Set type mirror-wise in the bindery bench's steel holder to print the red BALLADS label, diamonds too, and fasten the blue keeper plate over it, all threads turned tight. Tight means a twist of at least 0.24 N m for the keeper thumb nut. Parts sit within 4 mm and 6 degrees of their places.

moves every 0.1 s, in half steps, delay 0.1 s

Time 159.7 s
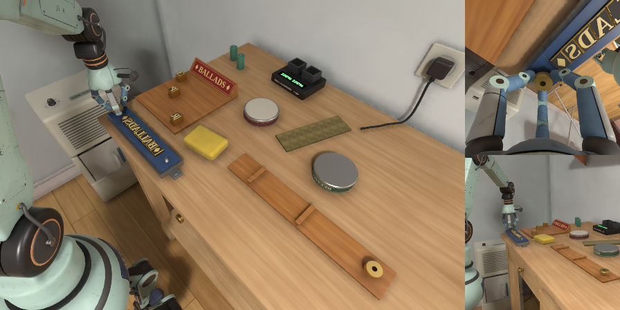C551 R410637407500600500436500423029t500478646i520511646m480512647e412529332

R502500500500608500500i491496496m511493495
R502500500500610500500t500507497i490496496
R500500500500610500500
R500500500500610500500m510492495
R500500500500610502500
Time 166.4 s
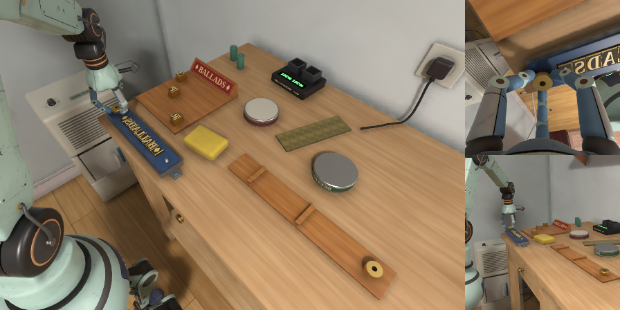C551 R410637407500600500488500401032t500477647i521512647m478512647e412529332

R500500500500536500500t500506497i491494496m509495496
R500500500500572500500
R500500500500594500500i492496497
R500500500500604500500i492497497
R500500500500608500500
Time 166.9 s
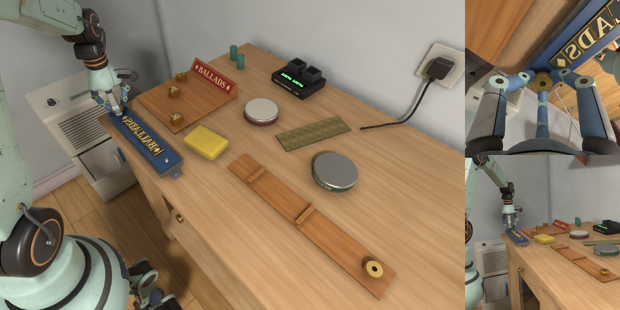C551 R410637407500600500436500423030t500478646i520511646m480512646e412529332

R500500500500608502500
R500500500500608502500
R500500502500610500500
R500500502500610500500
R502500502500610500500
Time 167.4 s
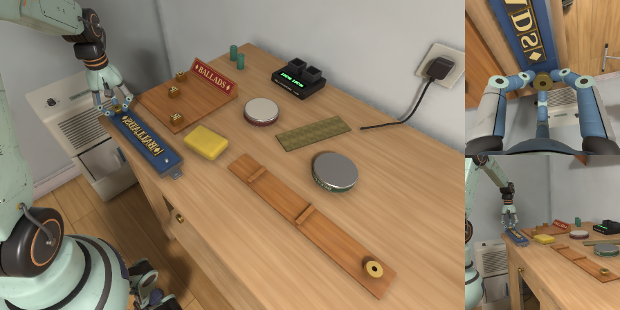C551 R410637407500600500401500515029t500478646i520511646m480512646e412530332

R502500502500610500500
R500500502502610500500i490497496m506495497
R500500500502610500500
R502500500500610502500
R502500502500608502500
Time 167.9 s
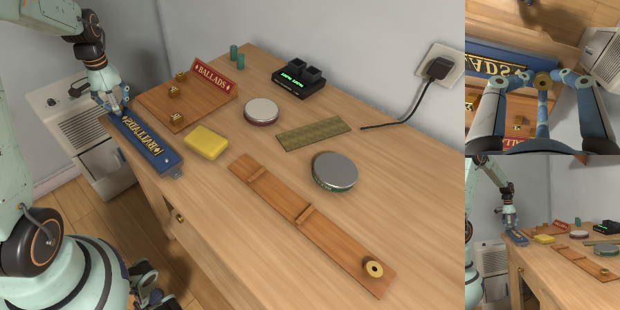C551 R409637407500600500463500593029t500478646i520511646m480512646e412529332

R502500502500610500500
R502500502500610500500
R502500500502610500500
R502500500502610500500i491499497
R502500500500610500500
